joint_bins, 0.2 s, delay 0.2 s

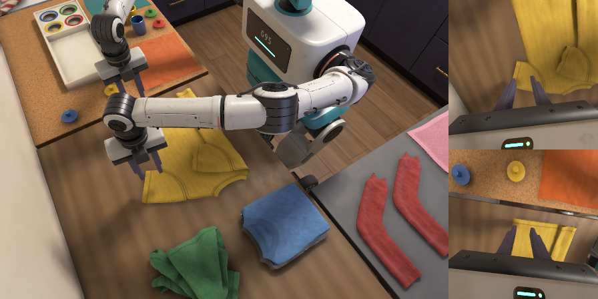R joints 116 23 -113 76 116 -85 -43, 532 -135 86, 0 0 -100, -100 -1 0, 37. L joints 113 10 -119 51 -57 86 -63, 595 119 83, 0 0 -100, -99 13 0, 40. Torso joints 214. Base. Camera 608 540 808, -26 -44 -86, -86 52 -1

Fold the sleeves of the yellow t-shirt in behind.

126 127 128 125 128 128 126 74 126 126 128 123 128 129 126 79 128 126 128 128
